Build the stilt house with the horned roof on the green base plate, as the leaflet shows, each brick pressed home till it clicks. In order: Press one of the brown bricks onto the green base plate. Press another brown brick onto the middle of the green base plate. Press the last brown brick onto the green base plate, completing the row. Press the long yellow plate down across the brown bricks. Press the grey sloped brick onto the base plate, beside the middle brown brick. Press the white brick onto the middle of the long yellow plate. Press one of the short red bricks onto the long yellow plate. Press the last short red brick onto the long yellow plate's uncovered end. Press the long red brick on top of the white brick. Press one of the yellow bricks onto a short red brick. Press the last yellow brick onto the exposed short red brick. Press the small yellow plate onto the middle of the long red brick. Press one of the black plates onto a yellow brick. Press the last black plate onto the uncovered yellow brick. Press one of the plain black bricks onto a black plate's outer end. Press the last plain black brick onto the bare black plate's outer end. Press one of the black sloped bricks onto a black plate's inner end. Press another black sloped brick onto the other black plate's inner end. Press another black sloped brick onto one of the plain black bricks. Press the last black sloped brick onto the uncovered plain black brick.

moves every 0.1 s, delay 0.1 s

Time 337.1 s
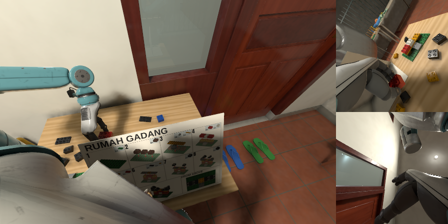C552 R588538269524462589432428488096t515488623i521606624m504606625e562607176 L436615314524597500500500600026t515474624i522434625m504432625e380539297 E529552

hold
L500500500
hold
B498500501
B491502511
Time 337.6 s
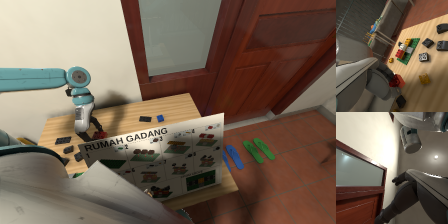C552 R588538269524462589432428488096t515488623i521606624m504606625e562607176 L431616315524597498508500600026t516474624i520433625m504433625e379539296 E529552

B477504527
B463505544
B454505555
B452505557
B457505551
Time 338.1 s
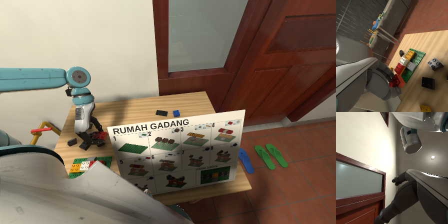C552 R588538269524462589432428488096t515488623i521606624m504606625e563607176 L431616315524597498507500600026t516474624i520433625m504433625e380539296 E529552

B468504538
B483503520
L502500502500500501500
hold
hold
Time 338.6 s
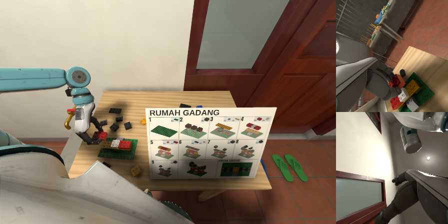C552 R588538269524462589432428488096t515488623i521606624m504606625e562607176 L431616315524597498507500600026t516474624i520433625m504433625e380539296 E529552

hold
hold
hold
Lt502472490
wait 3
L498509498
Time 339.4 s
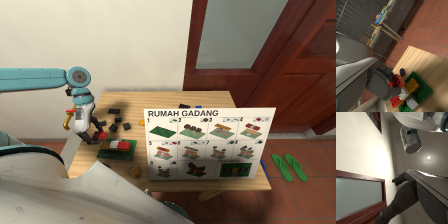C552 R588538269524462589432428488096t515488623i521606624m504606625e562607176 L431616315524597498507500600026t516474624i520433625m504433625e380539296 E529552

L497519496
L497524497500499500500
L498523499
L499515500
L500505500
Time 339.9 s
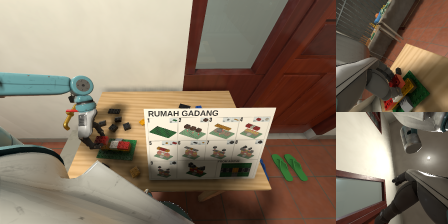C552 R588538269524462589432428488096t515488623i521606624m504606625e562607176 L430626314524597498506500600026t516474624i520433625m504433625e381540299 E529552

hold
hold
hold
hold
L501505500
L501509500500501500500
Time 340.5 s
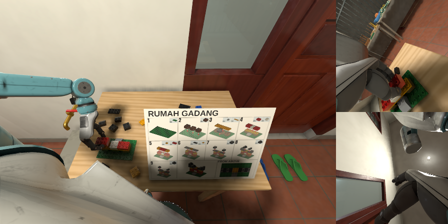C552 R588538269524462589432428488096t515488623i521606624m504606625e562607176 L430626314524597499506500600026t516474624i520433625m504433625e381540299 E529552

L501511500t501472490
L501511500
L501508500
L501504500
hold
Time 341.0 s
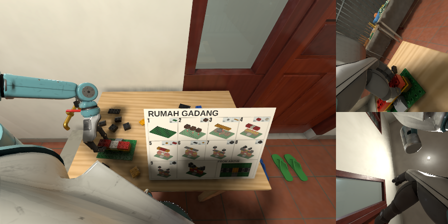C552 R588538269524462589432428488096t515488623i521606624m504606625e562607176 L431631314524597498507500600026t515474624i520433625m504433625e383541302 E529552

hold
hold
L500501499
L500501499500499500500
hold
hold
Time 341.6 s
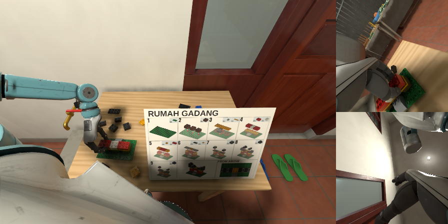C552 R588538269524462589432428488096t515488623i521606624m504606625e562607176 L431632314524597499507500600026t515474624i520433625m504433625e383541302 E529552

L500502500
L500504500
L500506500
L500508500
L499508500
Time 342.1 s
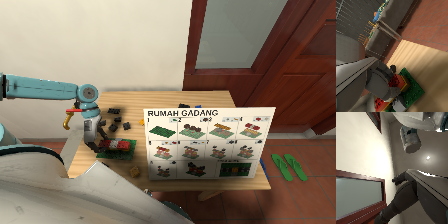C552 R588538269524462589432428488096t515488623i521606624m504606625e562607177 L431633314524597499506500600026t514474624i520434625m504433625e384542303 E529552

hold
L500506500500500500500
L500507500
L500508500
hold
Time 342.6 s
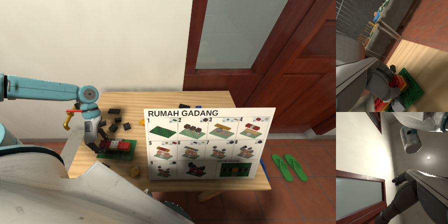C552 R588538269524462589432428488096t515488623i521606624m504606625e562607177 L430634314524597498506500600026t514474624i520434625m504433625e384542303 E529552

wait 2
L500499501500500500500t502485497i500510498m500504499
L500497501t501500500i500501500m500501500
Lt500501500i500499500m500499500
Lt500501500i500499500m500499500
Lt500501500i500498500m500498500
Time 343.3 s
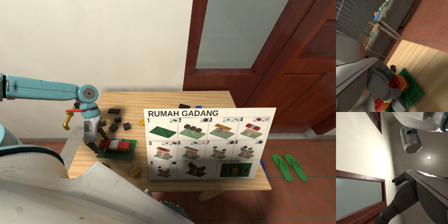C552 R588538269524462589432428488096t515488623i521606624m504606625e562607176 L431633314524597498506500600030t514477624i520432626m504432625e384542303 E529552

L501497500t500502499i500498499m500497499
L502485501500501501500t500508500i500491500m500492500
L507472503500501502500t500507500
L521468509501502503500t501505500i501494500
L536472516501502505500t501501500m500498500
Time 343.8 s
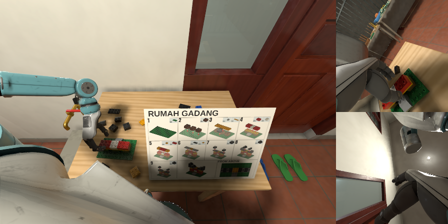C552 R588538269524462589432428488096t515488623i521606624m504606625e563607176 L435623316522598499508499600045t514484624i520423625m504424625e383541302 E529552

L545480520500503506500
L549486522500503505500
L551492522501503505500e545501542
L551496523501503505500
L551499523501503505500
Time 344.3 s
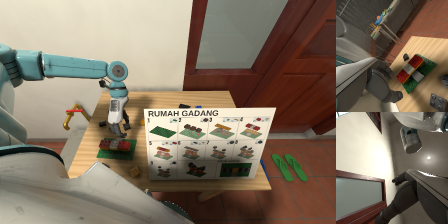C552 R588538269524462589432428488096t515488623i521606624m504606625e562607176 L460616327511599499513499599046t515484624i521423625m504423625e404542323 E529552

L551502523501503505500
L551504522501502505500
L550506522501502505500e561505519
L543509519501503505500e556505512
L534510515501502503500e547507507
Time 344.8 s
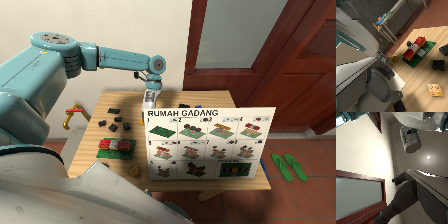C552 R588538269524462589432428488096t515488623i521606624m504606625e562607176 L485619339501600499518500598046t515484624i521423625m504423625e435545335 E529552

L519507508501501502500
hold
hold
L499500500500500499500
hold
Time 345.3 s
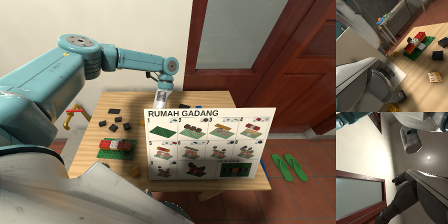C552 R588538269524462589432428488096t515488623i521606624m504606625e562607176 L490621341499600500519500598046t515484624i521423625m504423625e442546335 E529552

hold
L500500500 B501500499
B506497489
B515491473
B525485456
B531482445
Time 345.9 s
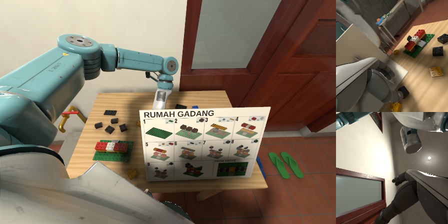C552 R589538269524462589431428488096t515488623i521606624m504606625e563607177 L491621341500600500519500598046t515484624i521423625m504423625e443546335 E529552

B532481443
B528483449
B521487461
B511493479
hold
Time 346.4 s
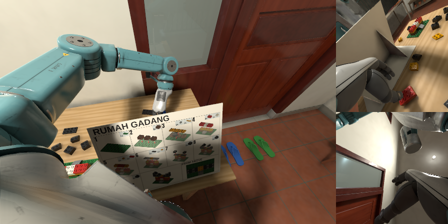C552 R588539269524462589432428488096t515488623i521606624m504606625e562607176 L490621341500600500519500598046t515484624i521423625m504423625e442546335 E529552

hold
hold
hold
hold
hold
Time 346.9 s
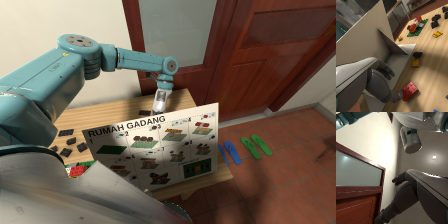C552 R588538269524462589432428488096t515488623i521606624m504606625e562607176 L490621341500600500519500598046t515484624i521423625m504423625e441546335 E529552

hold
hold
L500507501
L500512502
L500509501
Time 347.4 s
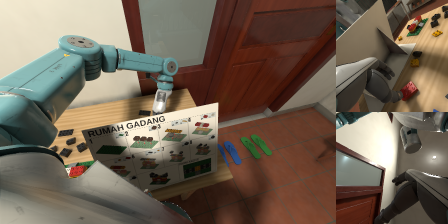C552 R588538269524462589432428488096t515488623i521606624m504606625e562607176 L490623341500600500519500598046t515484624i521423625m504423625e442548335 E529552

hold
L500501500
hold
L500502500
L500513500
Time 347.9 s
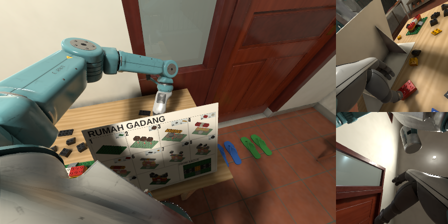C552 R588538269524462589432428488096t515488623i521606624m504606625e562607176 L490624341500600500519500598046t515484624i521423625m504423625e443548335 E529552

L500526501
L500533501500499500500
L500532500t500497500i500502500m500503500
L500525500i500501500m500501500e510511497
L500516500t500491499i500505500m500503499
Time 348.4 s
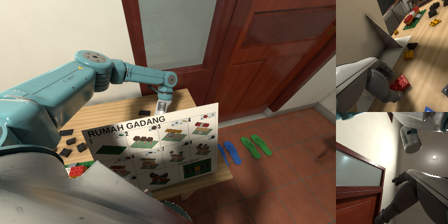C552 R588538269524462589432428488096t515488623i521606624m504606625e562607176 L490638341500600500518500598044t515482624i521424625m504424625e446556333 E529552

L500508500t500499500i500500501m500501500
Lt500494499i500504499m500503499
Lt500502500i500501500m500501500
Lt500500501i500503500m500502500
Lt500498501i500503501m500504501
Li500505500
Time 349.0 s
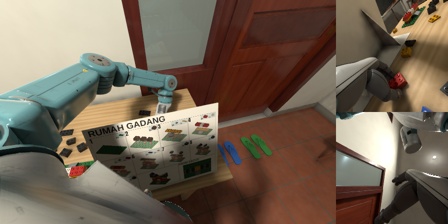C552 R589538269524462589432428488096t515488623i521606624m504606625e562607176 L490641341500600500518500598035t515478625i521429626m504428625e448558333 E529552

Lt500495500i500506500m500505500
Lt500499500i500502500m500501500
Lt500492498i500505499m500502499
Lt501484495i500509497m500504498
Lt502481494i499512496m500505498
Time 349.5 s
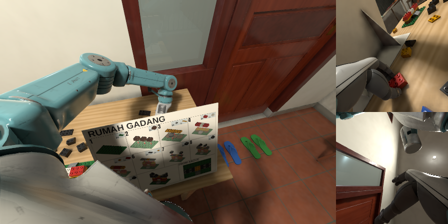C552 R589538269524462589432428488096t515488623i521606624m504606625e562607176 L490641341500600500518500598028t515474624i521432625m504431625e448558333 E529552

Lt502482495m500506498
Lt502482495i499513496m500507498
hold
hold
L500486500t502475492i500517495m500508498
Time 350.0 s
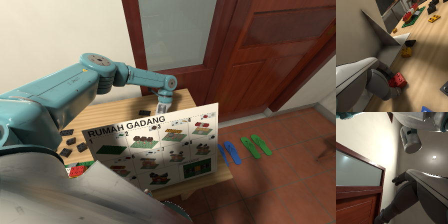C552 R589538269524462589432428488096t515488623i521606624m504606625e562607176 L490641341500600500518500598026t515474624i521433625m504432625e448558333 E529552

L498471499t502473491i500518494m500509497
L490461495500498500500
L481458489
L471461484500498500500e456474499
L464468479500497500500e452477494
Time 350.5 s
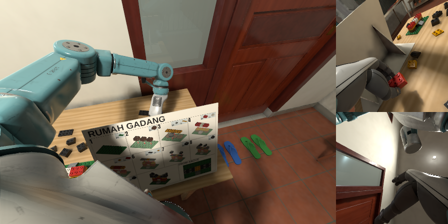C552 R588538269524462589432428488096t515488623i521606624m504606625e562607176 L485624338500600501517499599026t515473624i522433625m504432625e438549334 E529552

L459477476499497501500e450484488
L456483475499497501500e451489483
L455489475499498500500t504472490
L454493474499498500500
L454497474499498500500
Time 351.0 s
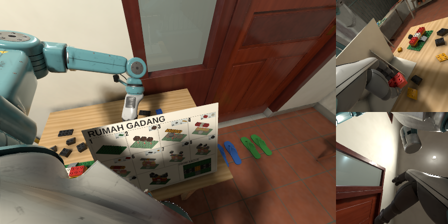C552 R588538269524462589432428488096t515488623i521606624m504606625e562607176 L460614324500600501511499599026t515473624i522433625m504432625e406540324 E529552

L455501474499498500500
L461506478499498501500
L469508483499498501500
L483506490
hold
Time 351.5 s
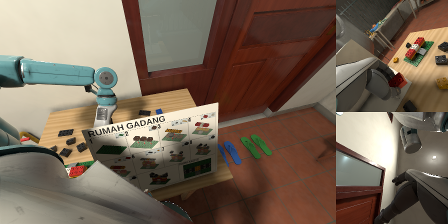C552 R588538269524462589432428488096t515488623i521606624m504606625e562607176 L442616314500600500508500600026t515473624i522433625m504432625e391541312 E529552

hold
hold
B499500501
B494503511
B485508527
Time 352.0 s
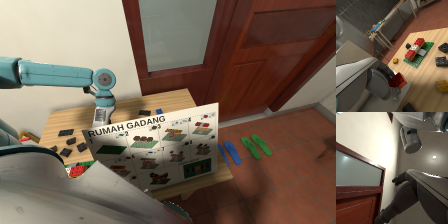C552 R588538269524462589432428488096t515488623i521606624m504606625e562607176 L442616314500600500508500600026t515473624i522433625m504432625e390541311 E529552

B475512544
B468515555
B467516557
B470514552
B477511540
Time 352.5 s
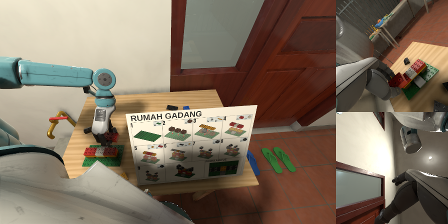C552 R589538269524462589432428488096t515488623i521606624m504606625e563607176 L442616314500600500508500600026t515473624i522433625m504432625e394541314 E529552

B488506522
hold
L502500501
hold
hold
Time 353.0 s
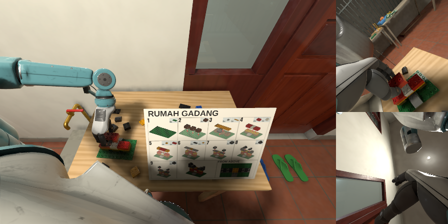C552 R588538269524462589432428488096t515488623i521606624m504606625e562607176 L442616314500600500508500600026t515473624i522433625m504432625e389541310 E529552

hold
hold
L499509499
L497519498
L497524499
